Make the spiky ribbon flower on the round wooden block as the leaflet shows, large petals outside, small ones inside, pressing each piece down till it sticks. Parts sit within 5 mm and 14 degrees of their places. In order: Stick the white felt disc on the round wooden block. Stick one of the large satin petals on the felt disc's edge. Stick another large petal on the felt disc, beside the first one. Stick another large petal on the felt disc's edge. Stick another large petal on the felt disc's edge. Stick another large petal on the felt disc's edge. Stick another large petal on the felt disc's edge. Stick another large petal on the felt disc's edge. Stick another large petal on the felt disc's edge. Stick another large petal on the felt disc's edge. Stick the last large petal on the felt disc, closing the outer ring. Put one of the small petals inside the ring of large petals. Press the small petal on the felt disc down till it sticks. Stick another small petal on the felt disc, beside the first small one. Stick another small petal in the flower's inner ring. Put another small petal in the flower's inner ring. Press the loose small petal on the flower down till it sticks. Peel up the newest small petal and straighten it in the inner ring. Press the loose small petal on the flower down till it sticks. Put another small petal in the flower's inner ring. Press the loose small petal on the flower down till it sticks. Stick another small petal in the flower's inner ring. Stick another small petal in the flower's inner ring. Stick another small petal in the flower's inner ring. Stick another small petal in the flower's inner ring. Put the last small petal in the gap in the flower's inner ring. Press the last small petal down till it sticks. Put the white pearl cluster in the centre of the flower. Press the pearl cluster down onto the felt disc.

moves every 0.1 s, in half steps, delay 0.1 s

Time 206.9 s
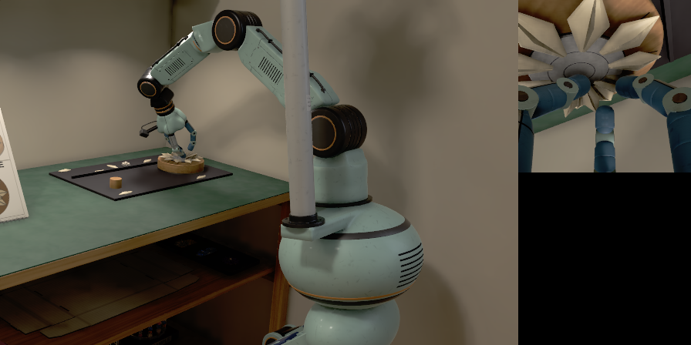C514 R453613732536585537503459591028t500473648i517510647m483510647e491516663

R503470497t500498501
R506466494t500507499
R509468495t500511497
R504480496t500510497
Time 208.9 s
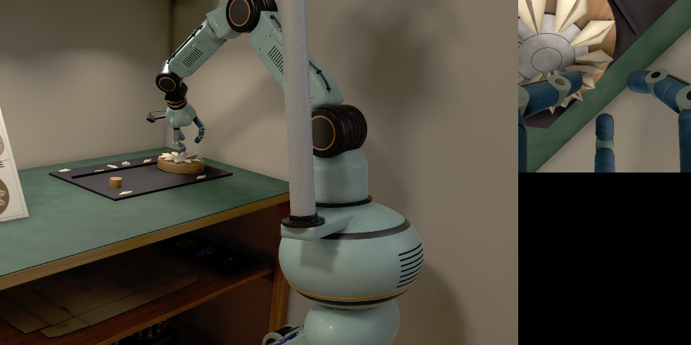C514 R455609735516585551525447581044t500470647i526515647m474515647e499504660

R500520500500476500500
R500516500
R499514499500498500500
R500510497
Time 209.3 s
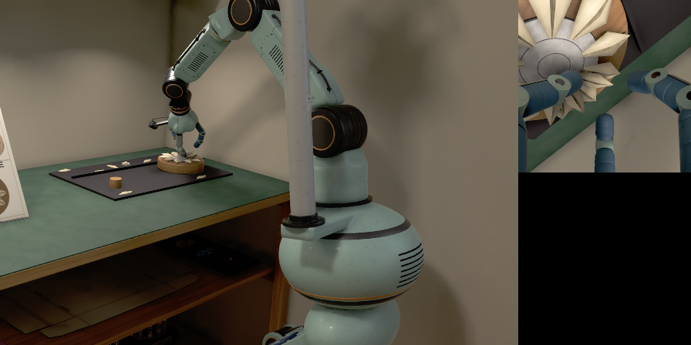C514 R455612735510585552516447583044t500471646i526515647m474515647e500504660

R500508497
Rt500497501
hold
R501504501t500495502
R501502501
R501492501t500494502
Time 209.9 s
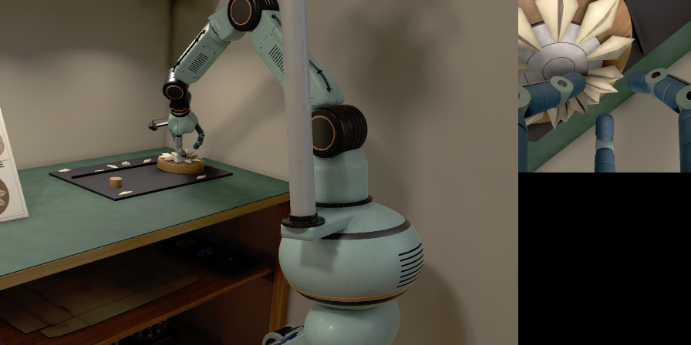C514 R454613735510585552515447583042t500473646i526515647m474515647e500504660

R501482501
R504476499t500496501
R504476496t500501500
R506480494t500502499
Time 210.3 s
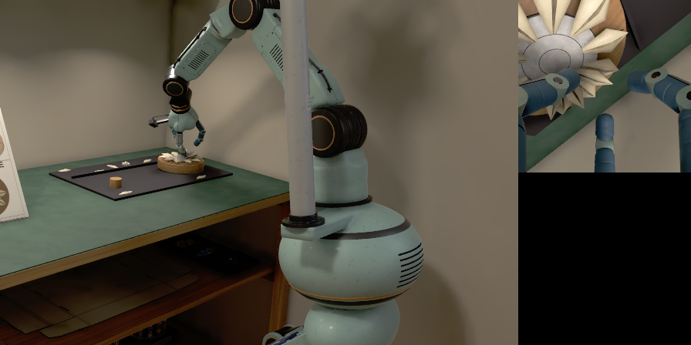C514 R455609735510585552516447583046t500467648i526515647m474515647e502502658

R507484496t500503499
R504490499
hold
R500500500
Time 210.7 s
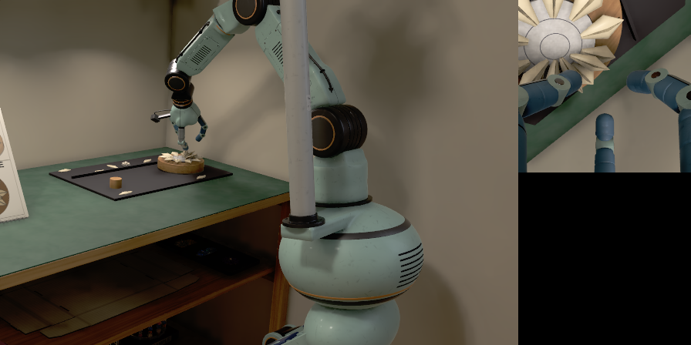C514 R456606734510585552516447583044t500470647i526515647m474515647e503500657

hold
Rt500506500i494497500m506497500
R499498499494498497500t500512500i489494500m511494500
R497494497487494493500t500510500i492495500m508495500
R493488493478488485500t500509497i488493495m512493495
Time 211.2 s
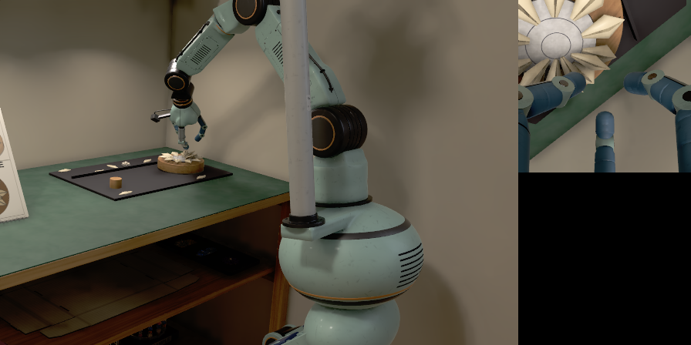C514 R456606734511586550514449585029t500478647i519512647m481512647e503501658

R490482487469482479500t500503500i497498500m503498500
R486478483464478479500t500510496i488493494m512493494
R486478483462478481500t500500501i502501502m498501502
R490484487469484485500t500507497i490494495m510494495
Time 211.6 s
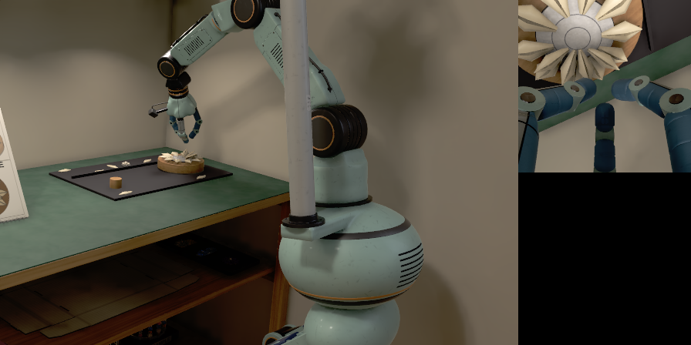C514 R454603731517593533498466594013t500485645i512507645m488507645e501503660

R496494493480488491500t500496502i506503503m494503503
R499498499490494496500
hold
R500500500t500498501
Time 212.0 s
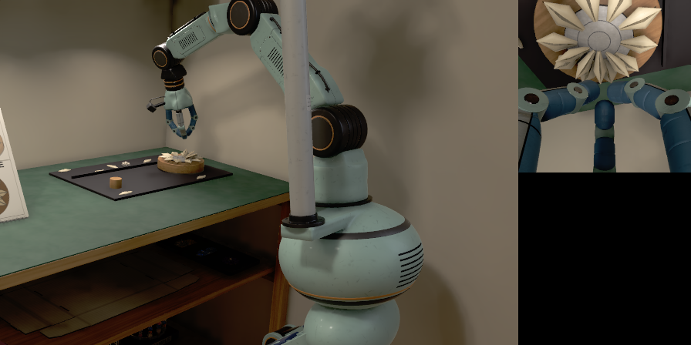C514 R453600728522596520487483598015t500484646i513507646m487507646e499507663

hold
R501504501
R503524506500498500500
R503546509500496500500
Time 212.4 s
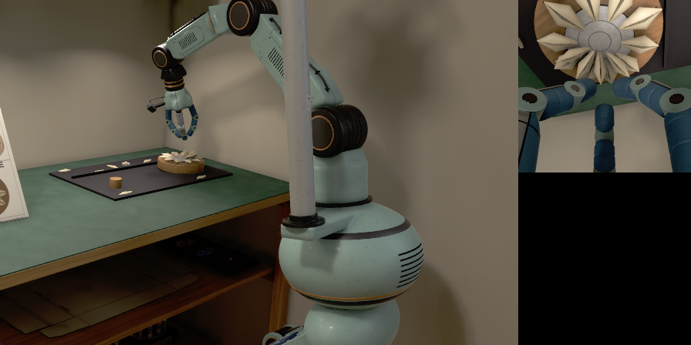C514 R453603729522596520486483598018t500483646i515508646m485508646e499508664

R503554511500494500500
R503552511500494500500
R503538511
R503522509
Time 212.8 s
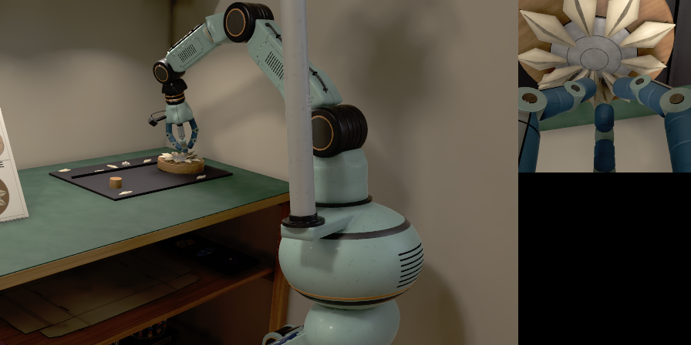C514 R454613731522596520483484597018t500483646i515508646m485508646e497513667

R500510506
R500506503
hold
hold
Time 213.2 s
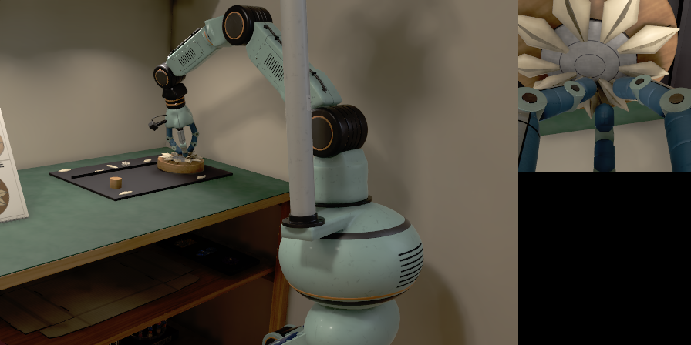C514 R454615732521596520483483597018t500483646i515508646m485508646e497513667

Ri496498500m504498500
hold
Ri496498500m504498500
Rt500502499i498499499m502499499
Rt500504499i497498498m503498498
hold
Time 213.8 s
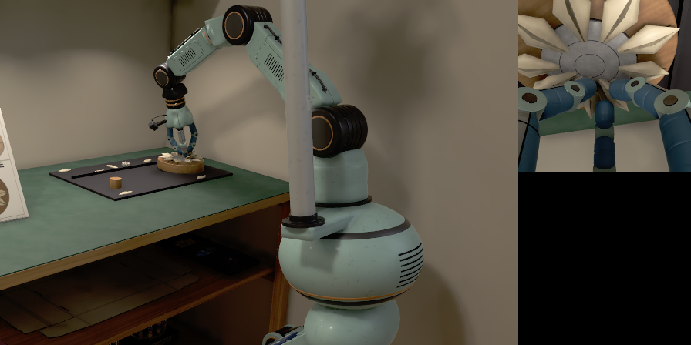C514 R454615732521596520483483597012t500484647i512507646m489506646e497513667

Rt500504499i497498498
hold
R500502503
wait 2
R500498503
R499496501
R499492501
R500490500t500504498i498499499m502499499
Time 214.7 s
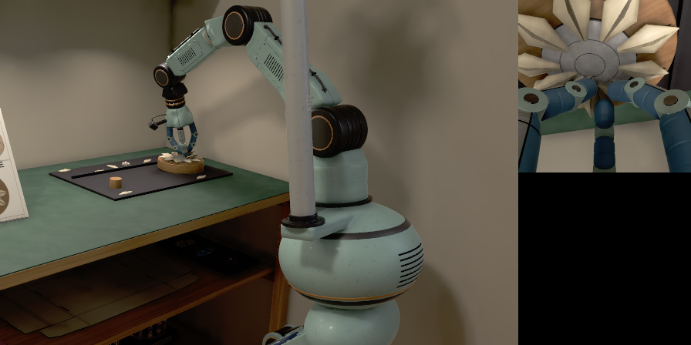C514 R454614732521596520483483597008t500486646i509505645m491505645e497513667

Rt500502499
R500498500t500500501i503502502m497502502
Rt500500501i499500500m501500500
Rt500501500
Rt500500501i502501501m498501501
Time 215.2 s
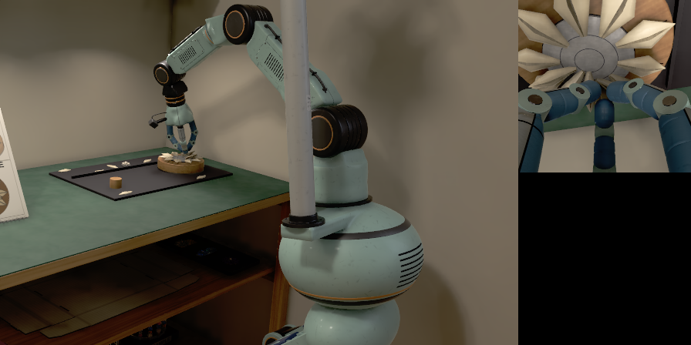C514 R454613732521596520483483597005t500488646i508505645m492505645e497513667

R503492500t500499501
R506482500t500497501i504502502m496502502
R507474499t500496500i504502501m496503501
R507472499t500496500i504502500m496502500
R507478499
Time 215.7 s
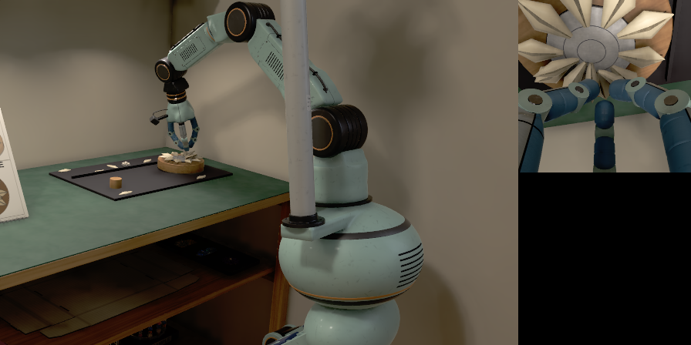C514 R455609732521596520483483597014t500485647i513507647m487507647e499510666

R506484500
R503490500
hold
hold
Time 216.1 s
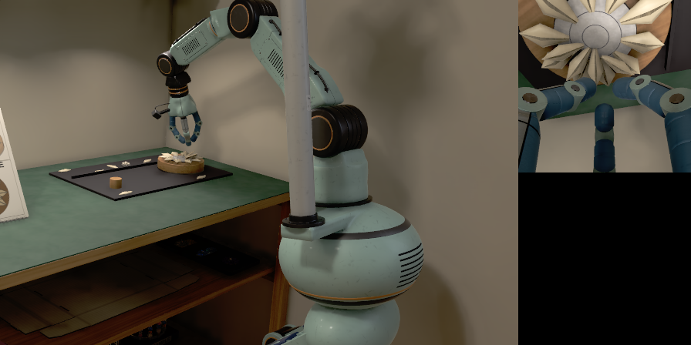C514 R456606732521596520483483597018t500483647i515508646m485508646e500509665

R503502503488500508500t500502500i499499500m502499500
R505504509478500518500t500503499i497498499m504498499
R507504510473500523500t500510495i489494494m511494494
R507502510471500522500t500503499i497499499m503498499
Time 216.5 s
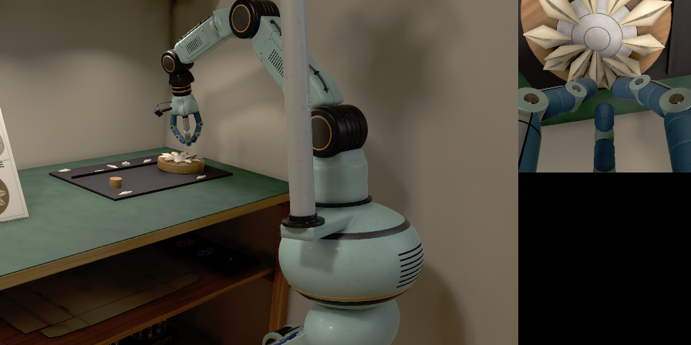C514 R456606732513599510484492598013t500485646i513507646m488507646e503509669

R505504509473500521500t500507497i492496496m508496496
R505504509474500522500t500497502i502501502m498501502
R507504510473500523500t500495502i505503503m495503503
R507504510474498522500t500494503
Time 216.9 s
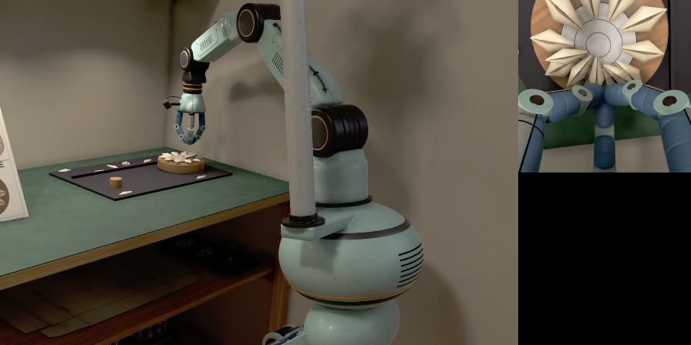C514 R457607734497599489484510598003t500490645i508505644m492504644e507513676

R504504504484498512500
R501500501494500506500
R499500499
hold
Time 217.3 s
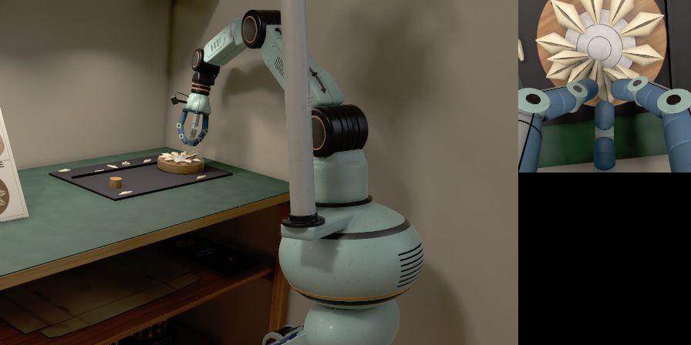C514 R457607734488597480482518597014t500485647i513508646m488507646e508515679

hold
hold
R493516498500500497500
R487530498502498496500
R487530501
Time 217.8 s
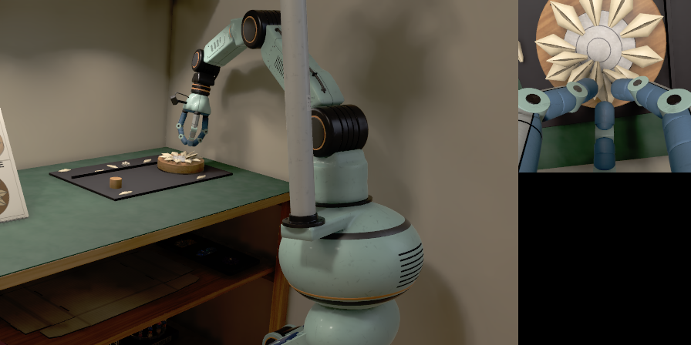C514 R456610734490597479482518597014t500485647i513508646m488507646e506517680

R494520503
R499514501
R499510501
R499506501
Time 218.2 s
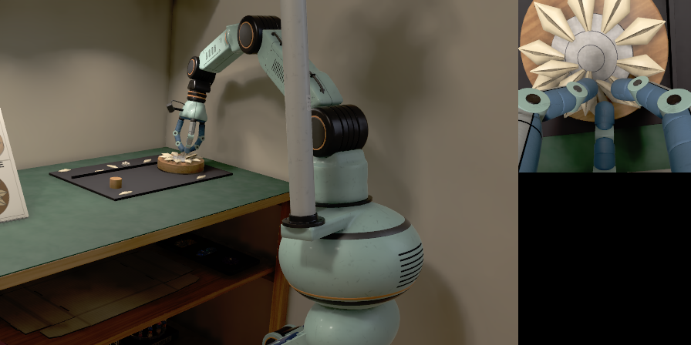C514 R455614734490597480481518597014t500485647i513508646m488507646e506519680

R499504501
hold
hold
Rt500501499
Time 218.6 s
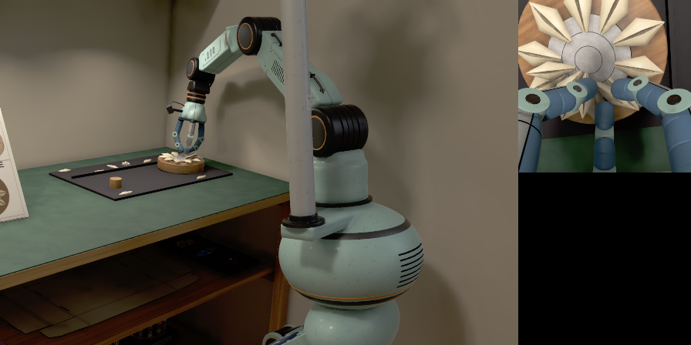C514 R455615734490597480481518597014t500484647i513508646m488507646e505520681

Rt500505498i496498498m504498498
R501504501i496497498m505497498
hold
hold
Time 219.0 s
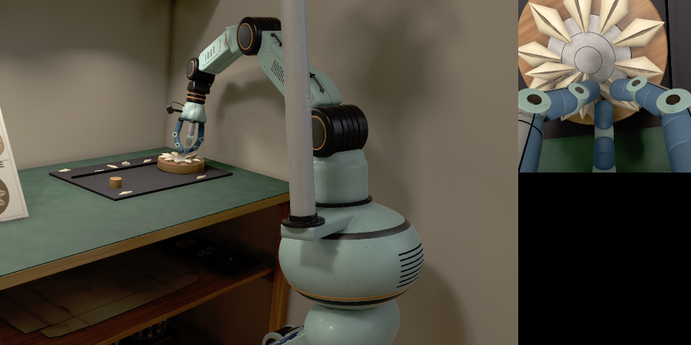C514 R455615734490597480482518597010t500488646i512506646m489505646e505520681

hold
Ri496500499m502500499
Rm503500499
hold
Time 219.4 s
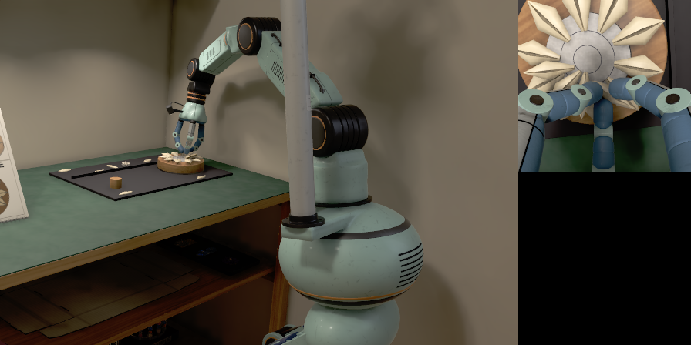C514 R455615735490598480482518597008t500489645i513506646m490505645e505520681

Ri496499498
hold
hold
hold
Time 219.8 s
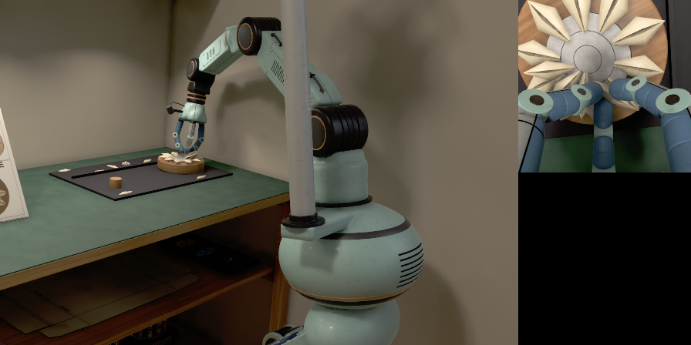C514 R455615735490598480482518597008t500490645i512506646m490505646e505520681

hold
hold
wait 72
R500496500
R501492499
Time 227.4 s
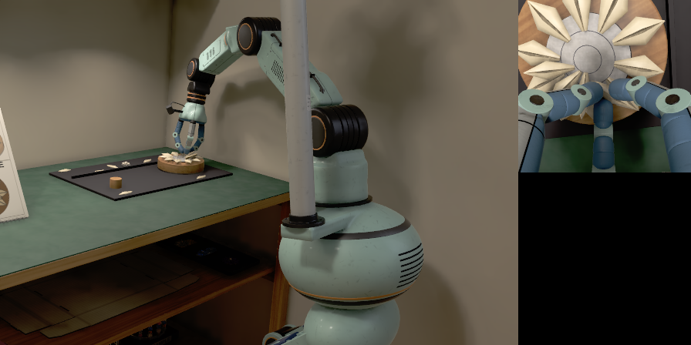C514 R455615735490598480482518597008t500490645i512506646m489505646e505520681

R501490499
R501488499
R500480497503502497500
R499476496507506496500
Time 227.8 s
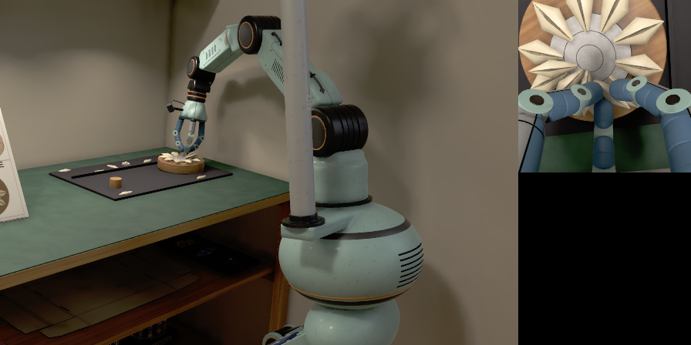C514 R455613734491598480482518597008t500490645i512506646m489505646e506518680

R496478493521516491500
R495484489539528483500
R493496481553538480500
R492504480563542482500
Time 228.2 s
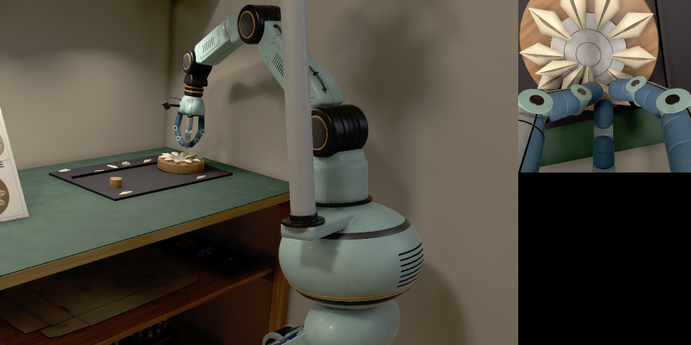C514 R455609733499600502498498600008t500490645i512506645m489505646e504507669

R492508480564540486500
R490510484557534490500
R492510488543524495500
R494508494530516499500
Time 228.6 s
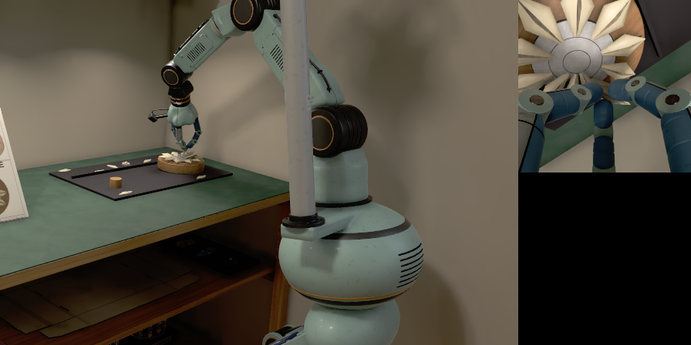C514 R454610731513591539521459589008t500490645i512506645m489505646e501504660

R499504499516508499500
hold
R500500500
hold
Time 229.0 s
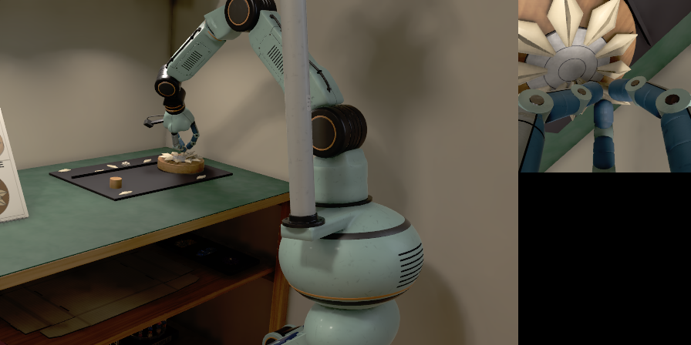C514 R454611731517585550526447581008t500490645i512506645m489505646e498504658

hold
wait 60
R499502501500516500500
R497504503499532501500
R494506503499536501500
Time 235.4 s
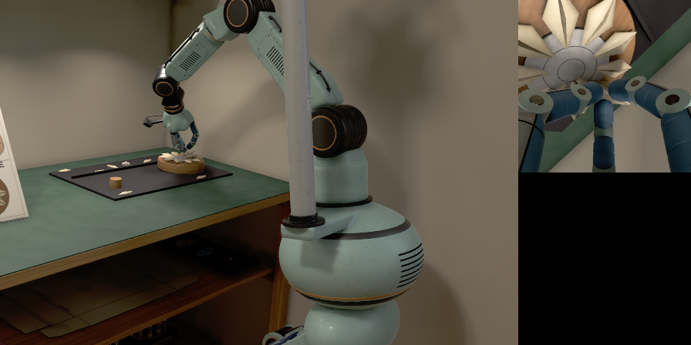C514 R453611731522585548536448577008t500490645i512506645m489505646e496507659

R496508501497534500500
R499510501497522500500
R500514500
R500512500
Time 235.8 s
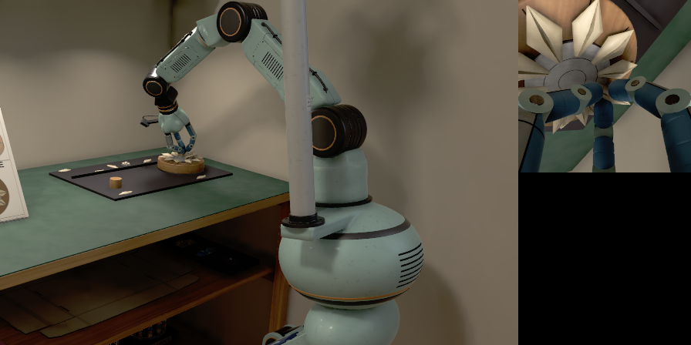C514 R453614731530586542548449571008t500490645i512506645m489505646e493512661

R500508500
hold
hold
hold
hold
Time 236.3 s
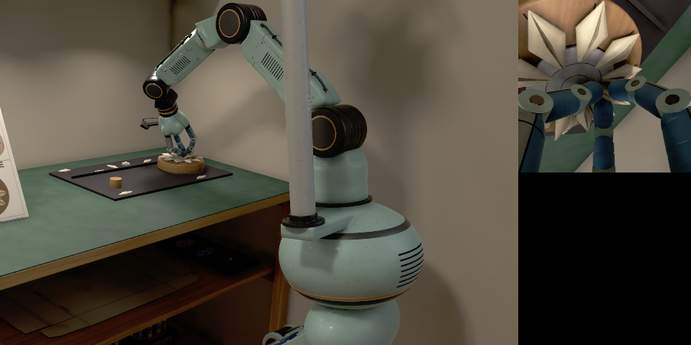C514 R453615731529586542548449571008t500490645i512506645m489505646e493512662

hold
R500502500
R500504500
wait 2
Rt500502499i493497497m506498497
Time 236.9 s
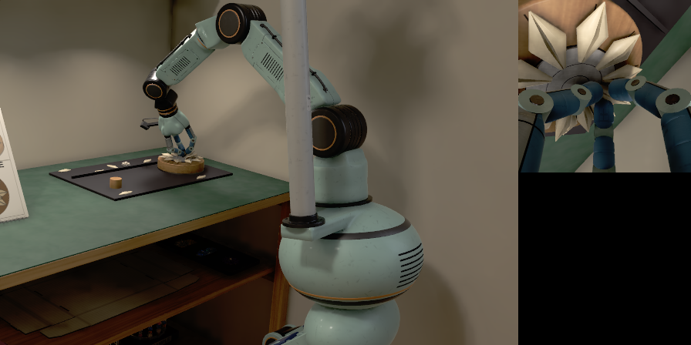C514 R453615731529586542548449571008t500490645i512506645m490505646e493513662

R500500500t500506497i488495494m511495494
Rt500503498i492496496m507497496
Rt500496501i498500499m501501499
Rt500491503i502504501m497504501
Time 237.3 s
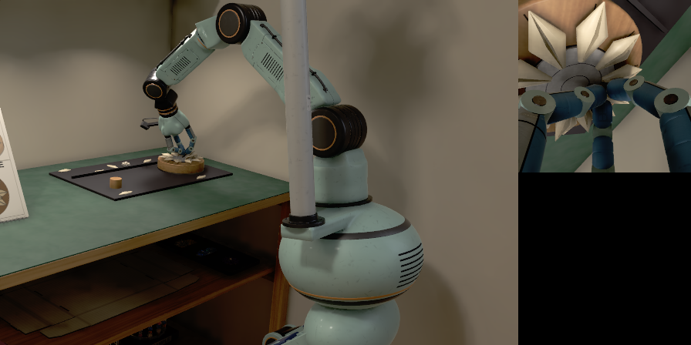C514 R453615731529586542548449571005t500492643i512504645m489504645e493513662

Rt500491504i503504502m496505502
Ri503504502m496504502
R503498503500498500500t500493501i506504501m491506502
R505490509503486500500t500495500m490507502
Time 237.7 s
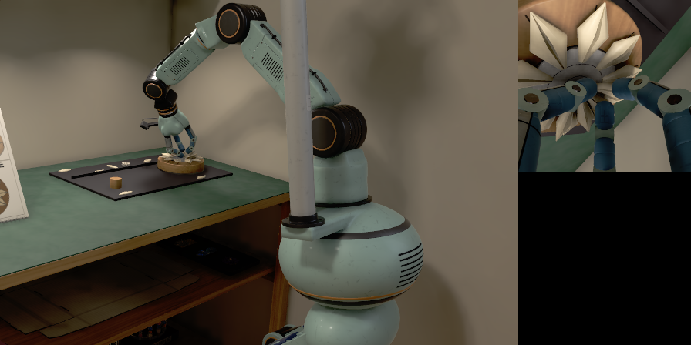C514 R453614731529586542548449571017t500483647i515509647m488507646e493512662

R510480516503474500500t500495500m489507502
R512476519503468500500t500495500i505502500m487508501
R511478517501470499500t500495500i505502500m495503500
R505484511501482499500t500495500i505503500
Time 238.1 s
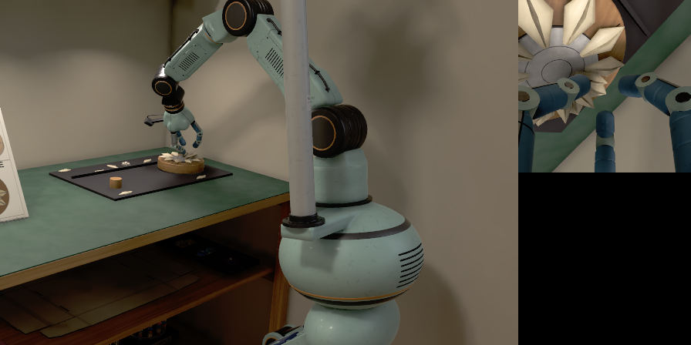C514 R455610735520585549531447579036t500476647i521512647m475515647e498506660

R501492504t500494500i505503500m499500500
hold
hold
hold
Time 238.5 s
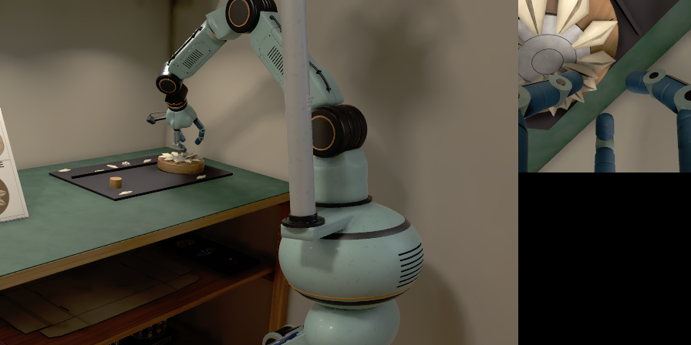C514 R455609735519585550529447579043t500470647i525514647m474515647e499505660

hold
hold
hold
hold
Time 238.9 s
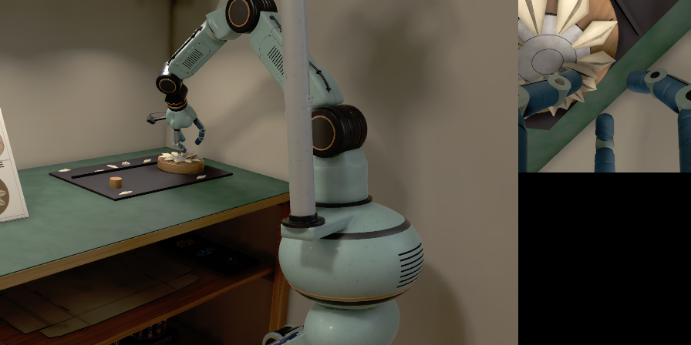C514 R455609735519585550530447579044t500470647i526515647m474515647e499505660

hold
hold
hold
hold
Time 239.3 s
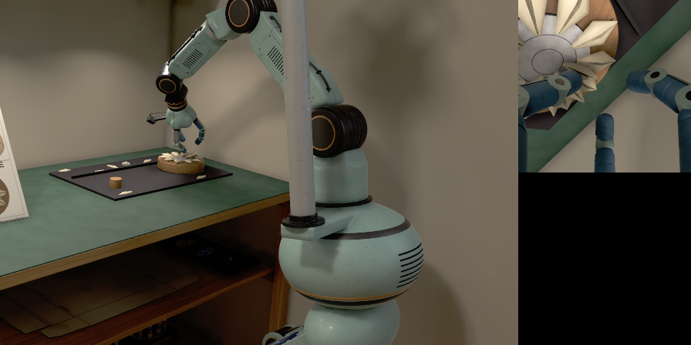C514 R455609735519585550530447579044t500470647i526515647m474515647e499505660

hold
hold
R496504498
R492510497
R492512497
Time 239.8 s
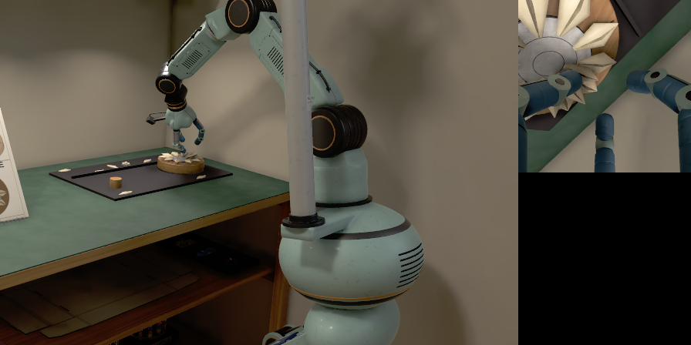C514 R454610735519585550530447579044t500470647i526515647m474515647e498506660

R499510499
R501506499
R501506499
R501506499
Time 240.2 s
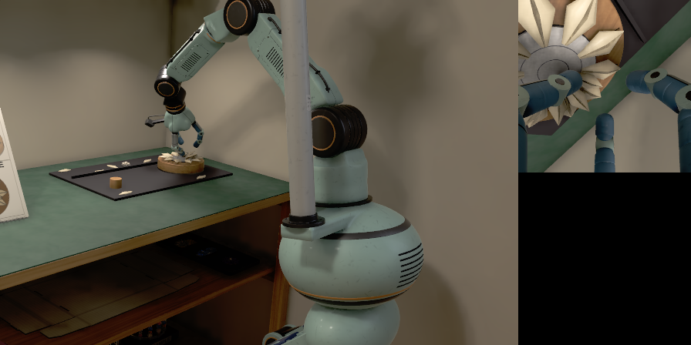C514 R454612735519585550529447579044t500470647i526515647m474515647e497507660

R501506499
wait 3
R501504501
hold
hold
R501504501
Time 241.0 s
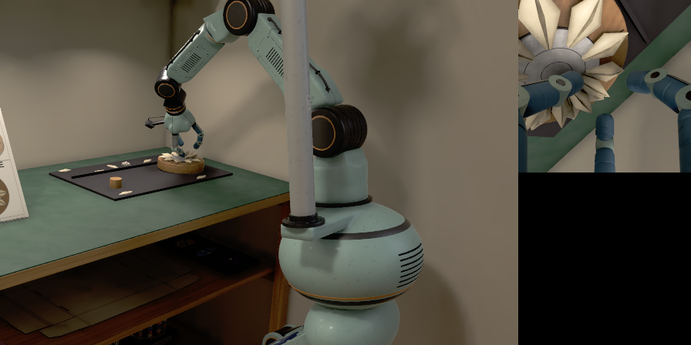C514 R454612734518585550530447579043t500471646i526515647m474515647e497507660

Rt500498501
hold
Rt500497501
hold
R500502503
R500494503t500496501
R501484501
R503476497t500499500
R507474493t500502500
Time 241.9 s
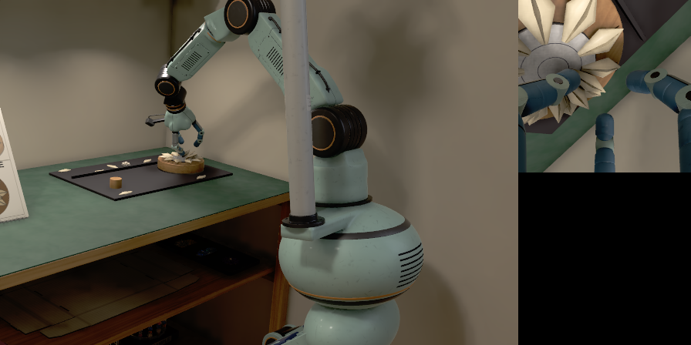C514 R455609734519585550530447579045t500468647i526515647m474515647e498505660

R506482494
hold
hold
R500494500497488494500t500507500i494497500m506496500
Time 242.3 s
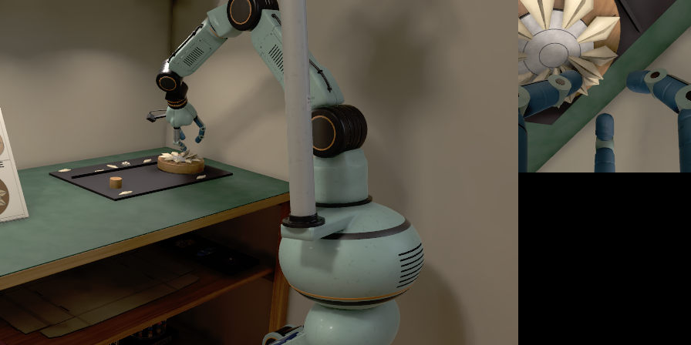C514 R455607734519585550530447579044t500470647i526515647m474515647e499504659

R500486497493476487500i496498499m504497499
R506484492488460478500t500511496i487493495m513492495
R509484486484446471500t500505500i496497500m505498500
R510488479482434467500t500504500m503499501
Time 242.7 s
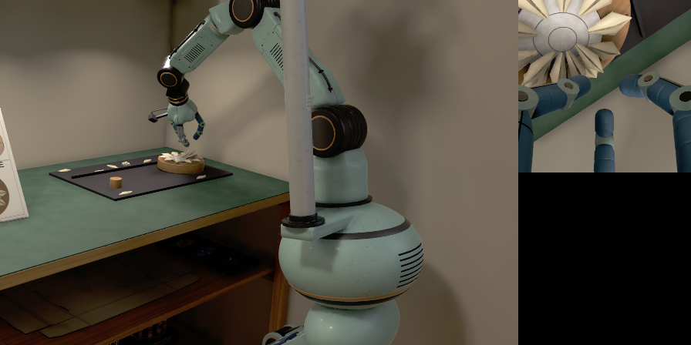C514 R456604732517586548497452588022t500480645i516510644m484509645e502501657

R513492473481426463500i500500502m501500502
R515496469480424461500t500503499i496498499m504498499
R516500468480422461500t500515493i480489489m520488489
R516504468478420463500t500501500i498499500m501499500
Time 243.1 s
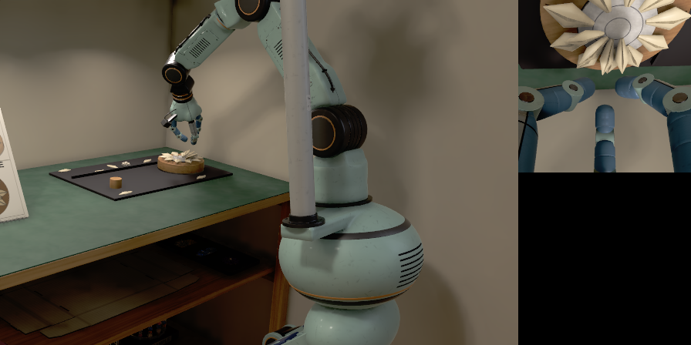C514 R460603725515588544438474574011t500486644i512507644m489507644e505497654

R516504468480420464500t500506498i492495496m508495496
R518506466480418464500t500493504i507505505m492505505
R518506466481420466500
R518508466482418467500
